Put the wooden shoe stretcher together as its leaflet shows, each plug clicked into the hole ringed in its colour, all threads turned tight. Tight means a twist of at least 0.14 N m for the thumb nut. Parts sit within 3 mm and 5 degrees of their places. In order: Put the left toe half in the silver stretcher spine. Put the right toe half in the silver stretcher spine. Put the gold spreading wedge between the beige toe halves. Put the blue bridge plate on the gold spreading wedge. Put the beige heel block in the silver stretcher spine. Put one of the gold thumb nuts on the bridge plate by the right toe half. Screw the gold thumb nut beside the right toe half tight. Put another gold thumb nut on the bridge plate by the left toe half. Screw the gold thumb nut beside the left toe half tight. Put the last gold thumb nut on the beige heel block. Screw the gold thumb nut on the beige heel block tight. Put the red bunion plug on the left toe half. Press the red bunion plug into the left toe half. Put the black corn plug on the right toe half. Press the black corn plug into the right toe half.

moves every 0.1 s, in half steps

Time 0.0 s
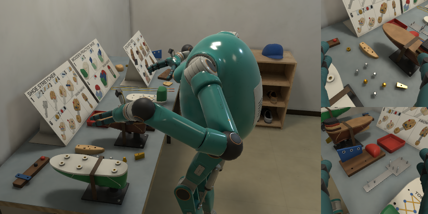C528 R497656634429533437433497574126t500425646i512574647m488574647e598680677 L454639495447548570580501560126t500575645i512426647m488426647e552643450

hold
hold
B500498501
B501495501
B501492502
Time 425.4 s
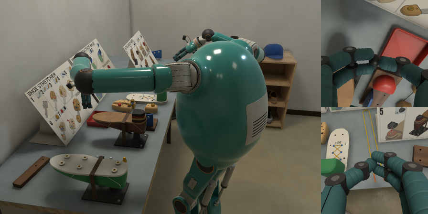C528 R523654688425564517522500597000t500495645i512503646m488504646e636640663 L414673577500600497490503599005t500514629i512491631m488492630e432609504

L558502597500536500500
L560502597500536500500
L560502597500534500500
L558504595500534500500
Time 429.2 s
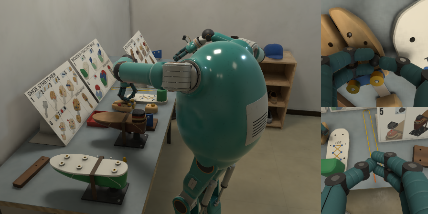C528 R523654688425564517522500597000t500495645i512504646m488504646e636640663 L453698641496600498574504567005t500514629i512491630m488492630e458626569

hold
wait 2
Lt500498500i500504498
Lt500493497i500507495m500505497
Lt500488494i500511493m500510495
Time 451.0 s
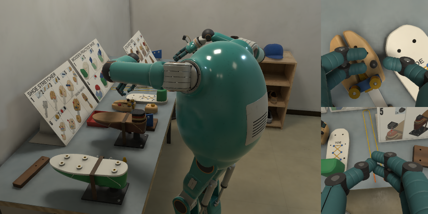C528 R523654688425564517522500597000t500495645i512504646m488504646e636640663 L451688645477594525574500567021t500520629i512482631m488482631e447621558

Rt500490502i500510502m500510502 L495448488507508507500t500513501i500487500m500487500
Rt500477502i500523502m500527502 L482432462511512509500t500516506i500479510m500479510
Rt500466501i500536500m500531501 L471436433513516511500t500517512i500479514m500479514
Rt500470499m500530499 L461442413515516513500t500514513
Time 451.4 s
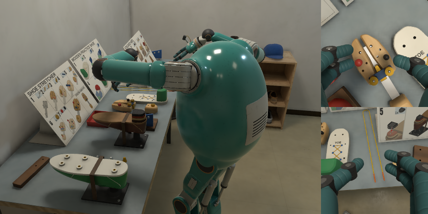C528 R524654688425564517522500597042t500469647i512529648m488529648e637640663 L446674635473589536581501559061t500538638i512460642m488460642e439614546

Ri500520498 L458450406515516511500
L458458404517516510500
L458460402517518510500
Ri500502500 L458462402517518510500
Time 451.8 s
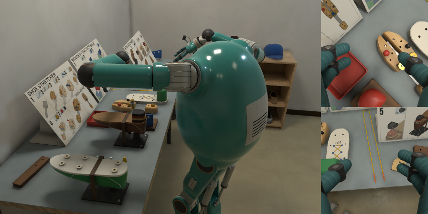C528 R523654688425564517522500598069t500456645i512542646m488542647e637640663 L437665614472581551587500548071t500544645i512456645m488457645e432609517

L456462400517516510500
L456464400517516508500
L456466400517516508500
L454470400517516506500
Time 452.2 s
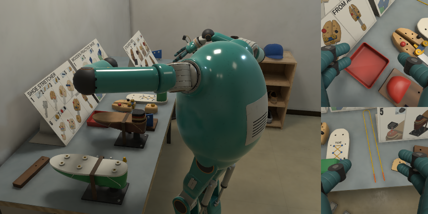C528 R523654688425564517522500598069t500456645i512543646m488543647e637640663 L428657593473572564593501538070t500544645i512457645m488457645e437601486

L456474404517516506500
L464480419515514505500
L474490440510510503500
L485496469506506503500
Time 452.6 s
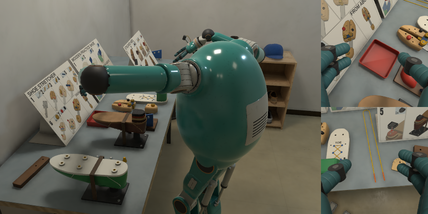C528 R524654688425564517522500597069t500456645i512543646m488543647e637640663 L421654578477565573596500530070t500544644i512457645m488457645e448592467

L493498491502502502500
hold
hold
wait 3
R500498500 L500498502
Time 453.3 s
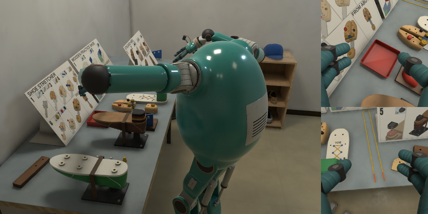C528 R523654688425564517522500597069t500456645i512543646m488543647e636640663 L421653578477564573596501529070t500544644i512457645m488457645e449591466

hold
hold
hold
hold
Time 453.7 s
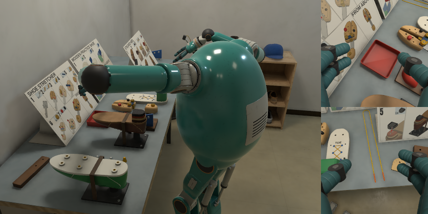C528 R523653688425564517522500597069t500456645i512543646m488543647e636640663 L421653578477564573596501529070t500544644i512457645m488457645e449591466

hold
hold
hold
hold
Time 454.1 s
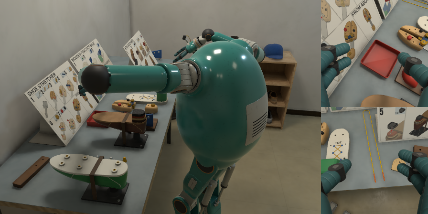C528 R523653688425564517522500597069t500456645i512543646m488543647e636640663 L421653578477564573596501529070t500544644i512457645m488457645e449591466

done
